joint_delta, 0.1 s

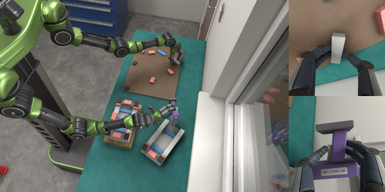R joints -19 22 82 20 -57 -25, 739 95 159, 76 65 0, 0 0 100, 42, tips 0 -31 145, 12 30 146, -12 26 147. L joints 34 47 42 0 -48 -161, 697 605 31, 15 -14 -98, 66 75 0, 22, tips 0 19 145, 12 -19 147, -12 -20 146. Torso joints 577. Base. Camera 708 -564 1302, -12 53 -84, 97 22 1

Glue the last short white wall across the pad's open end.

R499498503499499501485t500510498i500493499m500494499 L500499501500499500483t500495498i500506498m500505498 B500500500
